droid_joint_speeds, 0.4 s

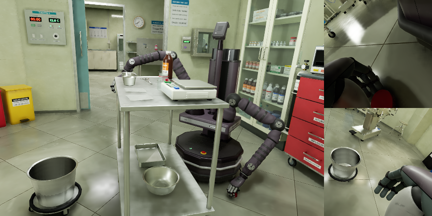R joints 43 9 6 85 2 40 -13, 499 -620 706, 10 17 -98, 88 -48 0, 70, tips 15 -1 140, 21 84 141, 4 85 140, -12 85 136, -27 88 121. L joints 100 87 30 101 -5 -3 -128, 227 345 17, -1 0 -100, -86 50 0, 48, tips 15 -8 140, 21 -72 141, 4 -72 140, -12 -72 136, -27 -73 120. Torso joints 125. Camera 1674 704 1074, -77 -57 -28, -61 79 4

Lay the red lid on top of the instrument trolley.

[0.00, 0.00, 0.00, 0.00, 0.00, 0.00, 0.00, 0.39, 0.000, 0.000, 0.000, 0.000, 0.000, 0.000, 0.000, 0.000, 0.000, 0.000, 0.000, 0.000, 0.000, 0.000, 0.000, 0.00, 0.00, 0.00, 0.00, 0.00, 0.00, 0.00, 0.73, 0.000, -0.017, -0.002, 0.000, 0.009, -0.002, 0.000, 0.003, -0.002, 0.000, 0.013, 0.000, 0.000, 0.008, 0.000, 0.000]
